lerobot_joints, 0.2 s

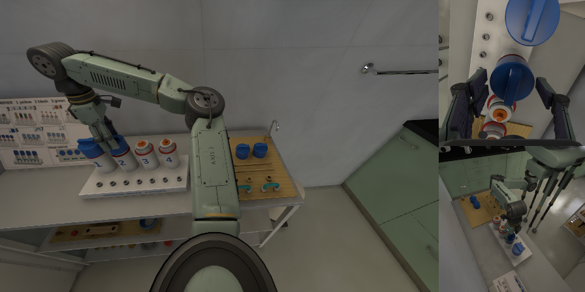R joints 5 106 -76 82 105 -105 -24, 656 340 200, 0 0 -100, 96 27 0, 72. Torso joints 616. Base. Head -5 45. Camera 238 -7 548, 70 -6 -71, -9 -100 0
{"j1.pos": 5.0, "j2.pos": 106.4, "j3.pos": -76.4, "j4.pos": 82.4, "j5.pos": 105.0, "j6.pos": -105.2, "j7.pos": -24.0, "grip.pos": 60, "t1.pos": 616.1, "forward.pos": 0.0, "left.pos": 0.0, "turn_left.pos": 0.0, "pan.pos": -5.0, "tilt.pos": 44.9}

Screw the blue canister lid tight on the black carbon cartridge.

{"j1.pos": 4.9, "j2.pos": 105.6, "j3.pos": -75.7, "j4.pos": 82.5, "j5.pos": 104.2, "j6.pos": -105.9, "j7.pos": -49.9, "grip.pos": 60, "t1.pos": 615.1, "forward.pos": 0.0, "left.pos": -0.1, "turn_left.pos": 0.0, "pan.pos": -4.9, "tilt.pos": 44.9}
